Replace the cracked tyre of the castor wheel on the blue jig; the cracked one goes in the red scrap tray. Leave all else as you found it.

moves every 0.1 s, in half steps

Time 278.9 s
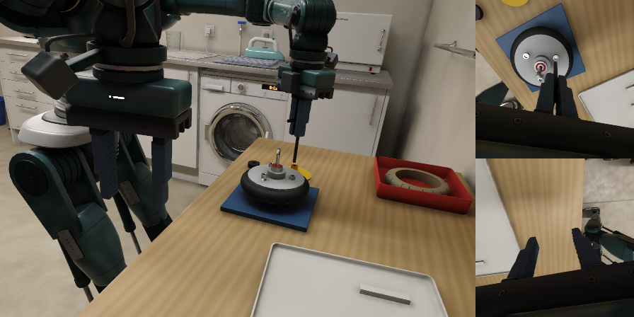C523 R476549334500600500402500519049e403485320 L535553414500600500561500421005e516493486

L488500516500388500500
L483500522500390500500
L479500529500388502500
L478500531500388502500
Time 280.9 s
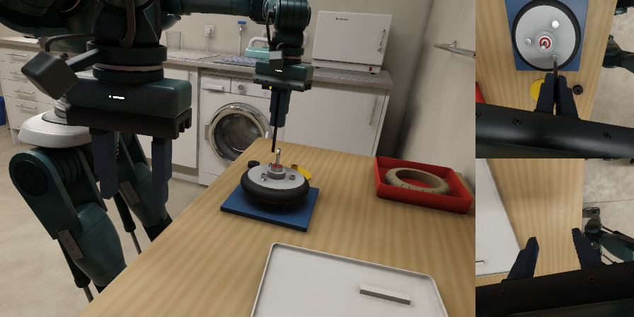C523 R476549334500600500402500519049e403485320 L526553427500600500416500554005e519493501

L500510498500492500500
L502522498500482500500
L500526500500478500500
L500524500500480500500
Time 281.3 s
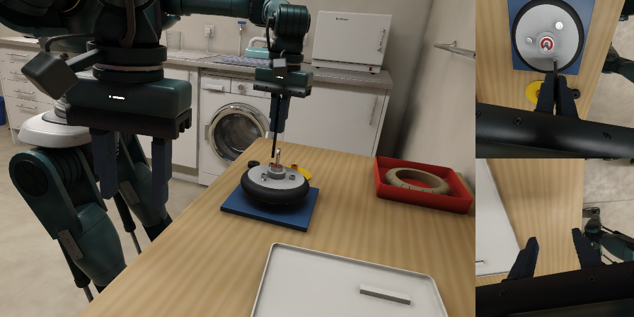C523 R477549334500600500402500519049e403485320 L526557427499600500410499544005e519495501

L500514500500488500500
hold
hold
L500502500
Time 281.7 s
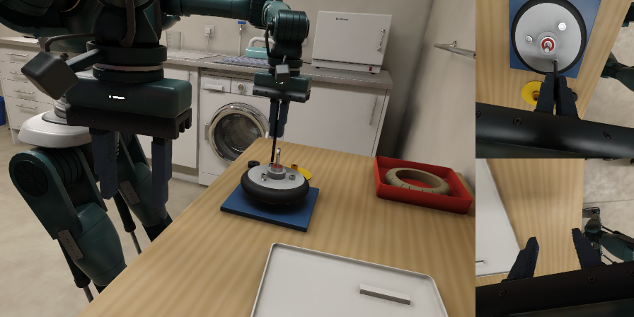C523 R477549334500600500402500519049e403485320 L526559427500600500408500539005e519496501

L500506500
L500510500
L500512500
hold
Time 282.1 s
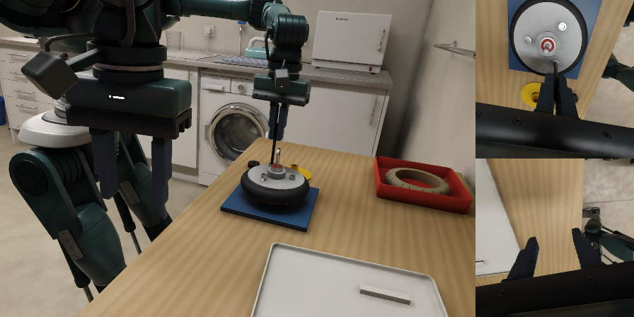C523 R476549334500600500402500519049e403485320 L526561427499600500408499540005e519497500

hold
L500500500
hold
L500500500500504498500
L500500500500524498500
L502500500500550500500
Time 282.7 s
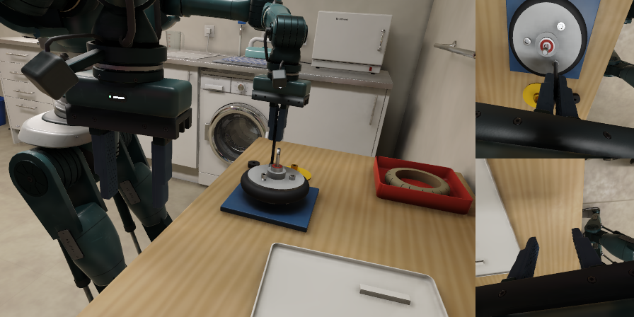C523 R477549334500600500402500519049e403485320 L526561427500600500410500543005e519497500

L502500498500578500500
L502500498500600498500
L501500496498608498500
L501500496498610500500
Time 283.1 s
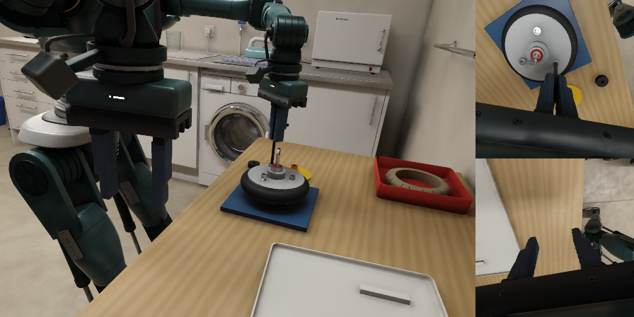C523 R476549334500600500402500519049e403485320 L526561426500600500462500592005e519496500

L500500496500610500500
L500500496500610498500
L498500496498610500500
L498500496498610500500
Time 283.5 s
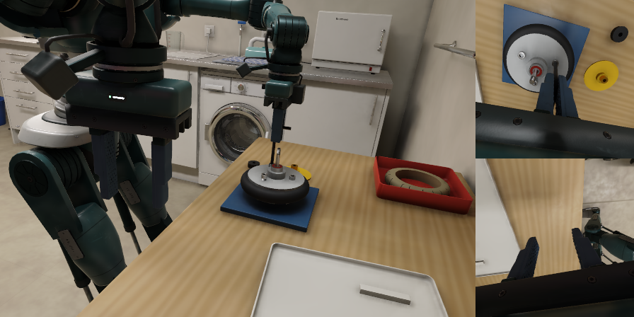C523 R476549334500600500402500519049e403485320 L526561425500600500543500590005e519496499

L496500497498608500500
L496500499498608500500
L496500499498610500500
L496500499500612500500
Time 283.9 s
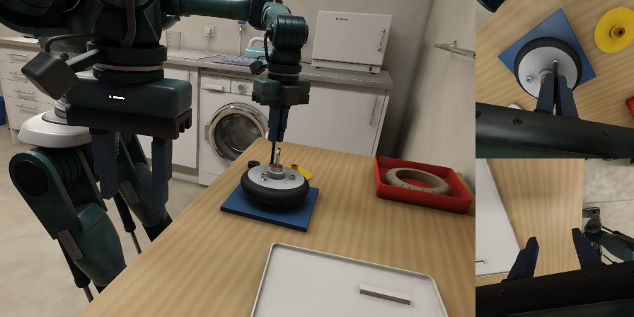C523 R477549334500600500402500519049e403485320 L526561425500600500595500530005e519496499

L496500500500610500500
L496500502498610500500
L496500502498610500500
L496500502500608500500
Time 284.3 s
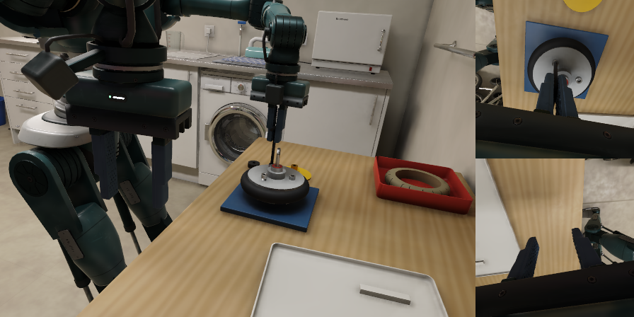C523 R477549334500600500402500519049e403485320 L525561425500600500586500449005e519496499

L496500502500608500500
L499500504500610500500e500492504
L499500504500610500500
L500500504500610500500
